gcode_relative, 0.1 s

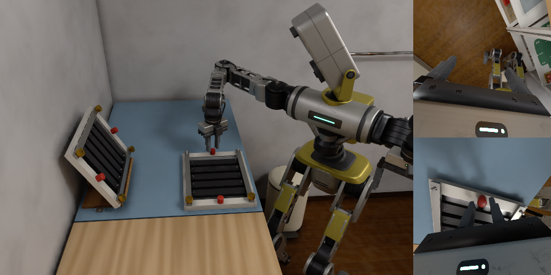R 257 -371 55, 0 0 -100, -97 25 0, 31. L 300 300 222, 0 0 -100, -7 -100 0, 110. Base. Camera 1129 361 818, -64 -56 -53, -66 75 0

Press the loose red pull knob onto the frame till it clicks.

T1 G91 G1 X0.0 Y0.0 Z2.8 A0.0 B0.0 C0.2 S31.5
